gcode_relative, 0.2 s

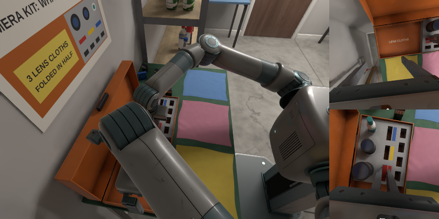R 668 -26 849, 0 -26 -97, -100 1 0, 15. L 622 284 1019, 0 0 -100, 0 -100 0, 128. Base. Camera 535 423 1503, 12 -64 -76, -99 -16 -2

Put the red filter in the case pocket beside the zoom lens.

T1 G91 G1 X0.0 Y0.0 Z0.0 A0.0 B0.0 C0.0 S30.5
